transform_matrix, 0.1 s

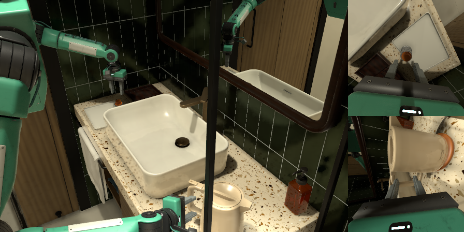R 466 -394 970, 81 44 -39, -19 -43 -88, 40. L 473 479 964, 0 1 -100, -72 69 0, 44. Base. Camera 138 -1040 1746, 33 78 -52, 91 -41 -3
right matrix: 0.555 -0.189 0.810 0.466 -0.788 -0.432 0.438 -0.394 0.268 -0.882 -0.389 0.970; gripper: 0.040
left matrix: -0.689 -0.724 0.004 0.473 -0.724 0.689 0.012 0.479 -0.011 0.005 -1.000 0.964; gripper: 0.044
base: 0.000 0.000 0.000

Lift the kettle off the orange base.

right matrix: 0.565 -0.024 0.825 0.466 -0.793 -0.292 0.534 -0.385 0.228 -0.956 -0.184 0.951
left matrix: -0.689 -0.725 0.004 0.473 -0.724 0.689 0.011 0.480 -0.011 0.005 -1.000 0.964
